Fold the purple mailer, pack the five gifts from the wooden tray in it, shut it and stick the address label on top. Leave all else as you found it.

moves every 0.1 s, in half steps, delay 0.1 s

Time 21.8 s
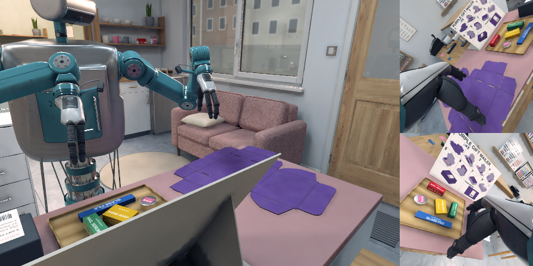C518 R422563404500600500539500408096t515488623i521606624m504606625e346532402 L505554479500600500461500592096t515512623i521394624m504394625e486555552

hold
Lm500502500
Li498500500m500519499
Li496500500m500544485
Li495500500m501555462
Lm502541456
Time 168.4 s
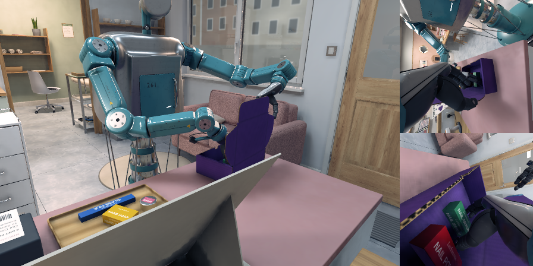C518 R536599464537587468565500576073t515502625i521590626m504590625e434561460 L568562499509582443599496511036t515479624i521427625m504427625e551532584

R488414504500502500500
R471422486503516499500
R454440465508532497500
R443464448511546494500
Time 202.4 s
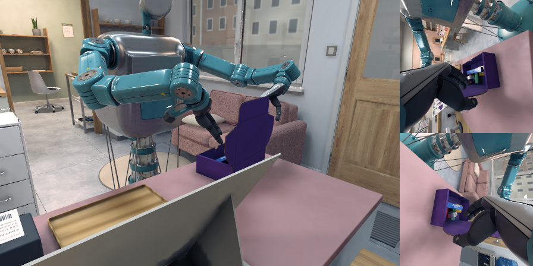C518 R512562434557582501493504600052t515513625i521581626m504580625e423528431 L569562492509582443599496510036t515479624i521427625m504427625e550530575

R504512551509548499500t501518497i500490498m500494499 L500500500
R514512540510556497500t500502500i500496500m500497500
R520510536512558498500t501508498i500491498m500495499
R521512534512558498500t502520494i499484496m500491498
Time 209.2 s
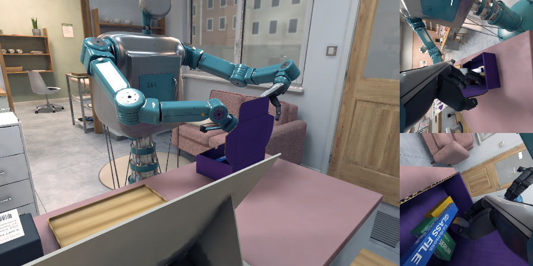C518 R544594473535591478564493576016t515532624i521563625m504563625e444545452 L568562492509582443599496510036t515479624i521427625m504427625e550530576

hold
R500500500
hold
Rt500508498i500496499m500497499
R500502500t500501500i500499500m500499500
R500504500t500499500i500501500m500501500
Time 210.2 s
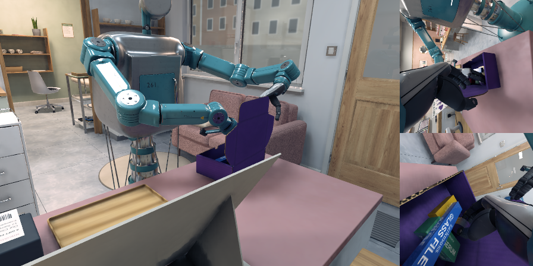C518 R544596473535591478564493576021t515529625i521566625m504565626e444546452 L568562492509582443599496510036t515479624i521427625m504427625e550530576

R489474506i500504500
R483456510i500501501m500503500
R480446513e487480473
R473438509500496500500
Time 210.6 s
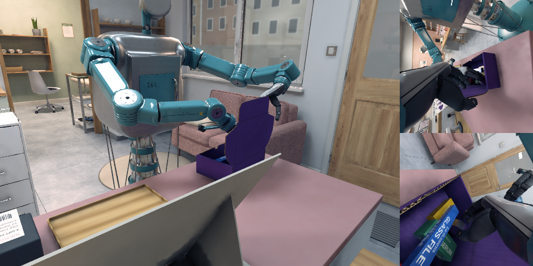C518 R542591474535591478564493576031t514524625i521570625m504570626e442545450 L568562492509582443599496510036t515479624i521427625m504427625e550530576

R457426500500490500500t501500500
R440426483497482497500
R421442456494466493500i500501499
R413458431490454492500
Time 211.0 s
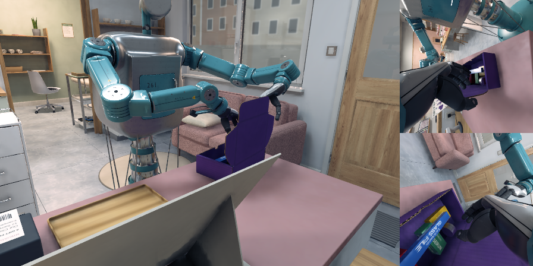C518 R533576474538590480559494581031t515524624i521569626m504570626e435539441 L568562492509582443599496510036t515479624i521427625m504427625e550530576

R418464414490450492500 L500500500502502501500
R431466404490450492500
R448470393491450490500 L500500500500500500500
R463472387491450490500
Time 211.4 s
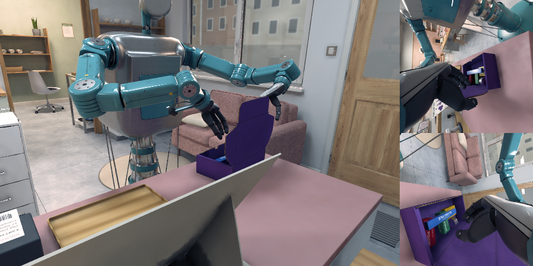C518 R515567455551586490523498597031t515524624i521570625m504570626e418533431 L568562492508582444600496509036t515479624i521427625m504427625e550530575

R478476386490454492500
R497480400492464493500
R520488428495480496500
R530496458
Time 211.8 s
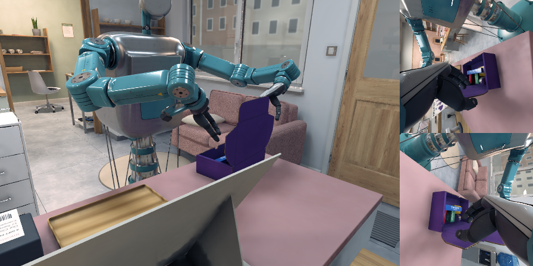C518 R512562435557582501495503600031t515524624i521570625m504570626e423529431 L568562492508582444599496509036t515479624i521427625m504427625e550530575

R520500482
R507502494
hold
R501500498500500500500
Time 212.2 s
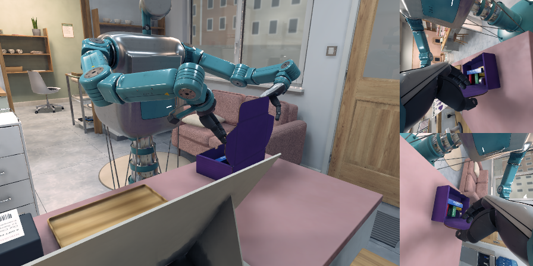C518 R516562429557582502492504600031t515524624i521570625m504570626e430526432 L568562492508582444599496509036t515479624i521427625m504427625e550530575

hold
hold
R512508498t500497500i500502500m500502499 L503508486
R524514499 L504516474499500502500
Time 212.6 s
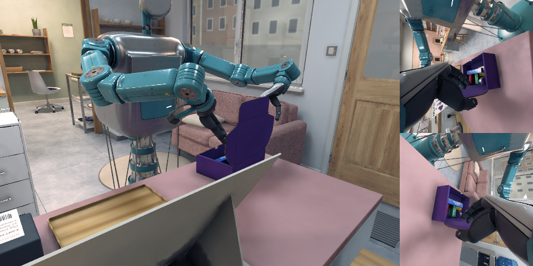C518 R516562429557582502492504600031t515524624i521570625m504570626e431526433 L569562492508582444599496509036t515479624i521427625m504427625e550530574

R528514507 L499514470
R523508513 L491506475
R517502517 L487502480
R513500516500502500500 L489500485499498497500
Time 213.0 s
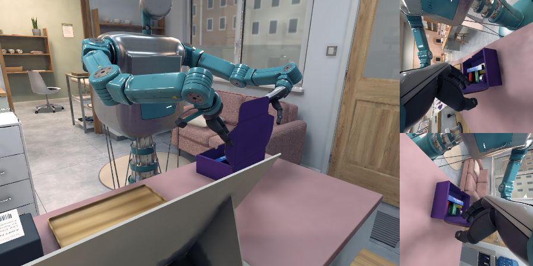C518 R521564431557582502492503600036t515521624i521572625m504572625e436526435 L567564486507582443600497509036t515479624i521427625m504427625e548529568

R508502512500516500500 L489500489498484499500
R504502512500532500500e455514482 L487500495500470500500
R497498512500540500500 L487500501500460500500
R495498513501544498500 L486500503500454500500
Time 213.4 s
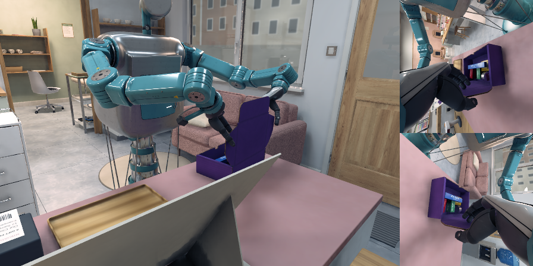C518 R523564433557582495504504600036t515521624i521572625m504572625e432528434 L566565484514582445598497521036t515479624i521427625m504427625e549532573

R494500515501552498500m500501501 L485500505500448500500
R495500517500558500500 L482500502500444500500e502510555
R496500522500564500500 L478500500500436500500i500501500
R499500525503568499500 L475500497499432502500t501494499i500505499m500502499
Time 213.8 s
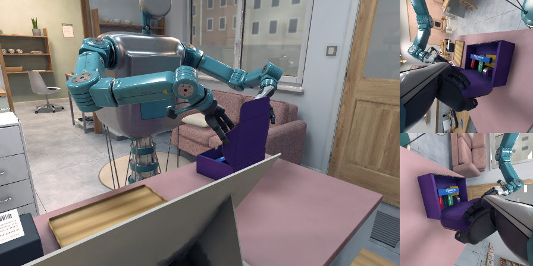C518 R521564436549582470546505589038t515519625i521572625m504573625e418529430 L563564485537582457580496560038t514480624i521427625m504427625e549536586

R502500529504570495500t501503499 L474500494494430504500t502488498i500508498m500504499
R506498528506570490500 L474498490488428504500t502486497i500508498m500504499
R509494532512568481500m500501500 L471494486479432509500t501490498i500504499
R512492530518562475500t501504500 L469492481471438512500t500507502i500493502m500497501
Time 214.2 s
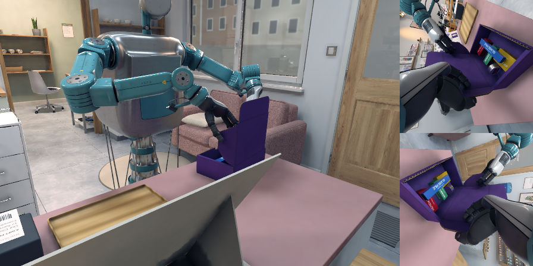C518 R521564440535581453580501560038t514519624i521572625m504573626e417532430 L559564485552581474545500589026t515473623i521435624m504430624e547540587

R512492529519544473500 L472492483471456512500t499511503
R510494523514524475500 L478494485475476509500t500510502
R507496516508510486500t501504500i500498500m500498500 L488498493485490505500
Rt501501500i500501500m500499500 L494500498
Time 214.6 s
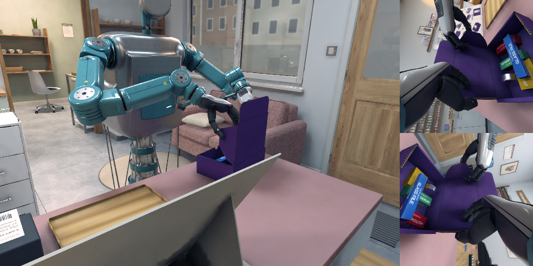C518 R523562446534581452593479530037t515520624i521572625m504573625e418541435 L553562482553581475514521597038t514482625i521428626m504428625e541549585

Ri500501500
Rt501502500m500501500 Lt502498500
R500502500t501502500i500498500m500497500 Lt502497500i500504500m500502501
R499504504495492496500t501501500i500496500m500495500 L497504503497506497500t502496499i500506499m500504500
